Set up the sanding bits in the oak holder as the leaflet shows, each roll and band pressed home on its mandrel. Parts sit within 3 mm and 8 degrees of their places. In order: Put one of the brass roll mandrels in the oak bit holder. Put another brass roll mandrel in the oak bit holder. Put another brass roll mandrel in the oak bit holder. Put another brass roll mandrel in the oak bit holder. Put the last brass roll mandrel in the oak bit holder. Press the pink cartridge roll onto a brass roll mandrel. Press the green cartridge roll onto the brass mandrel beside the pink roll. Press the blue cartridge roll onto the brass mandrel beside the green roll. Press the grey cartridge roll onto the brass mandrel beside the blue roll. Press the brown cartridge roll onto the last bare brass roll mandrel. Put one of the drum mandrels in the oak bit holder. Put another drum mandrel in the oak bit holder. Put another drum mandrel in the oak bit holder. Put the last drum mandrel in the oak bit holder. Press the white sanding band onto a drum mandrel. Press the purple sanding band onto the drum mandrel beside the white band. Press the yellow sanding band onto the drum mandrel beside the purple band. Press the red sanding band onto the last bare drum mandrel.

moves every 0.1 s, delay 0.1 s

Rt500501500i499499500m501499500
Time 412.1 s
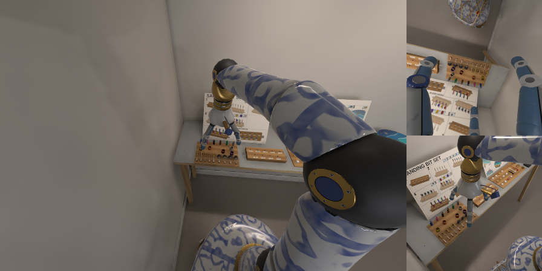C546 R520597345500600500406500535142t500418647i571541647m429541647e547531268

Rt500503500i495497501m505497501
Rt500521506i479488506m521488506
Rt500531507i479488505m521488505
Rt500531505i479488503m521488503
Rt500535499i479488501m521488501
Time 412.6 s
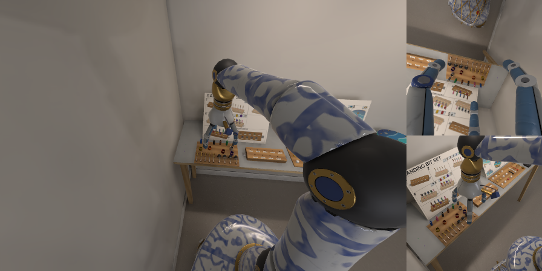C546 R520597345500600500406500535110t500438652i555531651m445531651e547531268

Rt500537492i479488499m521488499
Rt500537487i479488497m521488497
Rt500534481i480488495m520488495
Rt500530477i485492495m515492495
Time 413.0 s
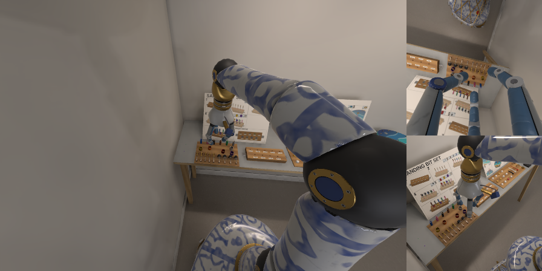C546 R520597345500600500406500535040t500484646i530517651m470517651e547531268

Rt500525477
Rt500519480
Rt500515482i499499500m501499500
Rt500508484
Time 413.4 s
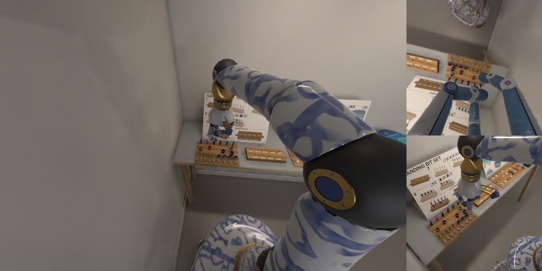C546 R520597345500600500406500535021t500520618i515509646m485509646e547531268

Rt500504490 B503500500
Rt500500495 B511500500
Rt500499496 B522500500
Rt500499496 B531501500
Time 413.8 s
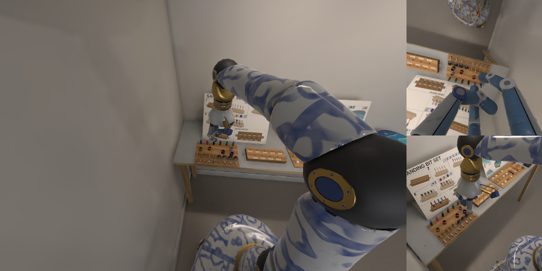C546 R520597345501600500406500535026t500528603i515509647m485509647e547531269

B536501500
B537501500
B534501500
Rt500500501 B528501500
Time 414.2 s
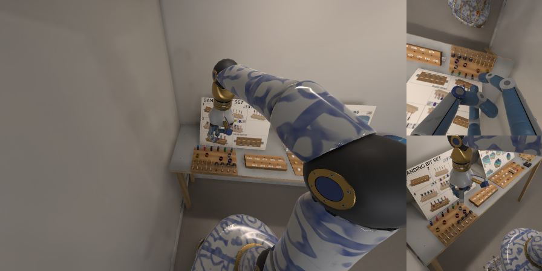C546 R520597345500600500406500535025t500527599i515509647m485509647e547531268

B518500500
hold
Rt500501502
hold
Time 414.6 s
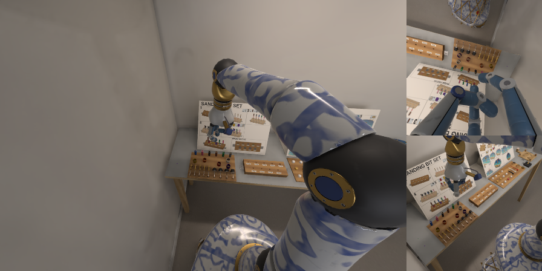C546 R520597345500600500406500535025t500527600i515509647m485509647e547531268

Rt500501502
hold
hold
hold
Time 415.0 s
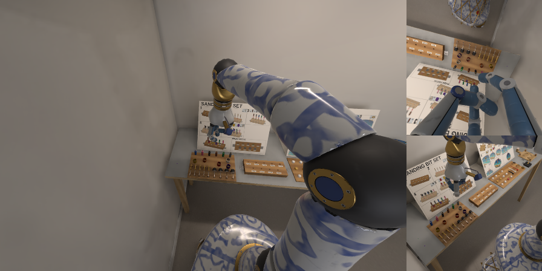C546 R520597345500600500406500535026t500529602i515509647m485509647e547531268

R498503500500498500500
R495507500499496501500
R493509501498492502500
R492510502496487503500
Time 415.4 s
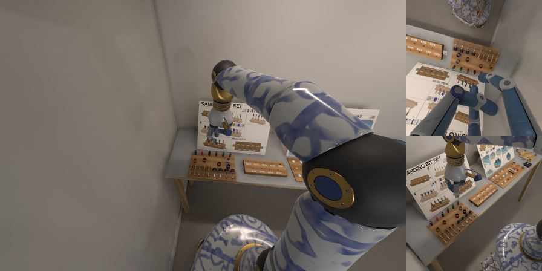C546 R519599345500600499406500533026t500529602i515509647m485509647e547531269

R490513502495481505500
R487516502494477506500
R484519503494475506500
R482522503494474507500
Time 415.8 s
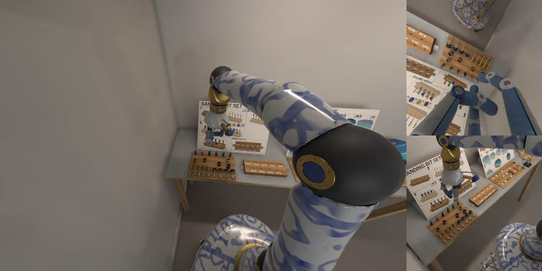C546 R514604345495600492400496508026t500529602i515509647m485509647e547533275

R481525503493474507500
R480526503493474507500
R479529503494474507500
R478531504494473507500
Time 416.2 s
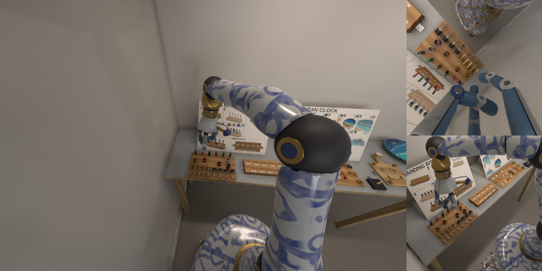C546 R506614346492597479405486471026t500529602i515509647m485509647e546539287

R479533503494473507500
R479534504494474507500
R480534503494475507500
R480534503494474507500
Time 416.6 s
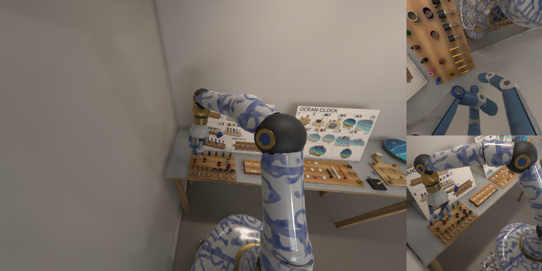C546 R497628347493594466425473439026t500529602i515509647m485509647e543550301

R483534503494474506500
R484532502494474506500
R486530502494475507500
R489526501494477506500
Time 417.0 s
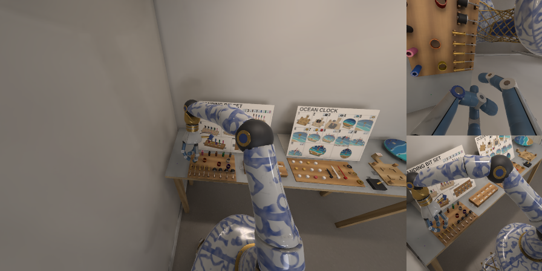C546 R490642348500589455456460420026t500529602i515509647m485509647e537564313

R492523501495481505500
R494520501497485504500
R496516500499491502500
R498512500500497501500
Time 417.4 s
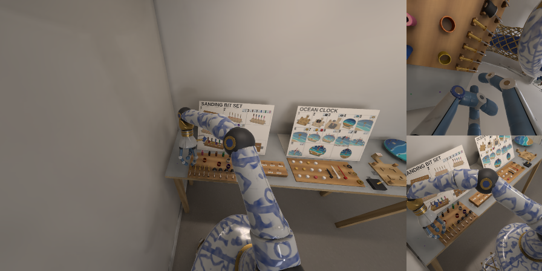C546 R486652348508586449484451414026t500529602i515509647m485509647e531577319

hold
R500502500
hold
hold
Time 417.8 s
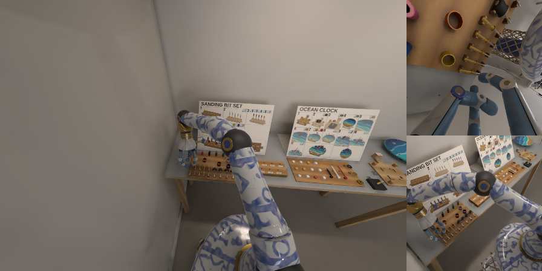C546 R486656348508586449487451414026t500529602i515509647m485509647e530579319

R504499502
R506501504
R505510503
R502519501
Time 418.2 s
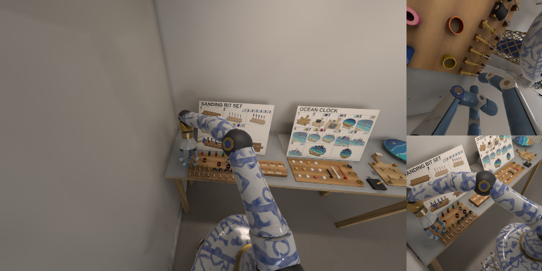C546 R487656349508586449487451414026t500529602i515509647m485509647e530579320

R500519500
R500512500
R500507500
R500505500
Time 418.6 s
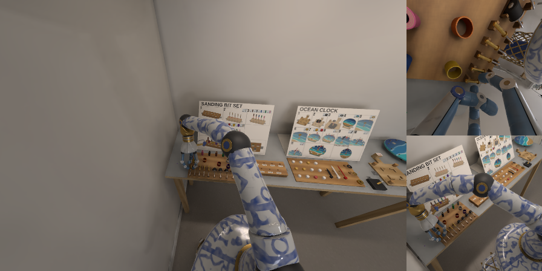C546 R487663349508586449487450414026t500529602i515509647m485509647e530582321

hold
hold
hold
Ri501500500
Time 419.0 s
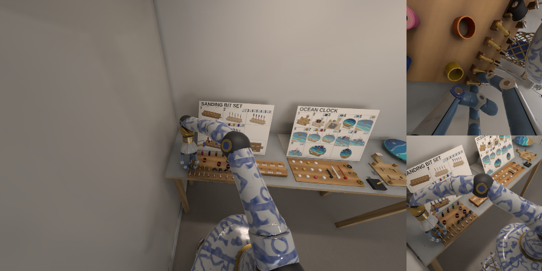C546 R487664349508586449487451414026t500529602i515509647m485509647e530583321

Rm504498500
Ri497497500
hold
Ri496498500m504498500
